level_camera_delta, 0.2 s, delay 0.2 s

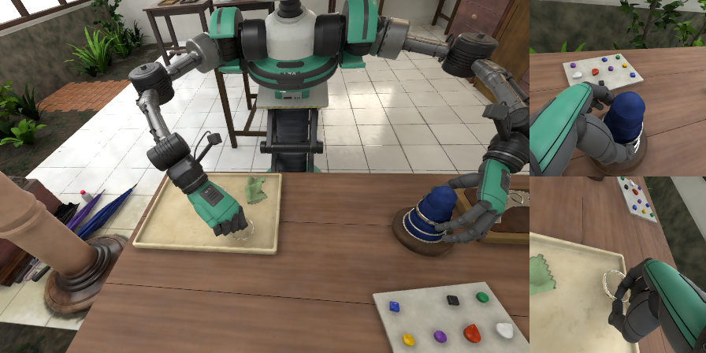R -121 479 324, -1 100 0, 81 1 -58, 0, tips 18 38 106, 19 53 107, 7 45 63, -10 42 56, -22 42 51. L 322 438 310, -67 74 11, 11 -5 99, 71, tips 15 -9 125, 21 -87 125, 4 -103 126, -13 -101 121, -29 -99 105. Base. Camera 515, -6 70 71, 100 9 0

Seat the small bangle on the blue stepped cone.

R500500500t501504498i501496498m500500500r500500500l500500500 L500500500500500500513t498507500i499493499m500492499r500492499l499495498 B500500500
